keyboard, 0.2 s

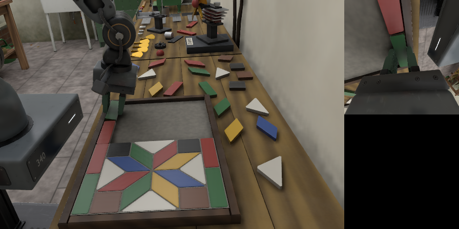R -165 341 647, -21 98 0, -98 -21 -1, 25. Camera 365, -3 50 87, 100 6 0

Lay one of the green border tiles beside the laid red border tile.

> f1 z15
